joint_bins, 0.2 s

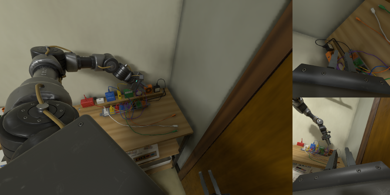R joints -8 25 -42 105 -6 32 -19, 360 -25 168, 50 78 38, 62 -62 48, 25. L joints 66 76 -86 97 -33 -2 21, 559 481 171, 57 -28 -78, -82 -17 -54, 21. Torso joints 813. Base. Head 43 46. Camera 109 55 730, 51 47 -72, 68 -74 0

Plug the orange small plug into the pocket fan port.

128 128 128 128 128 128 128 58 127 126 113 143 155 110 66 48 128 128 128 128 128 128
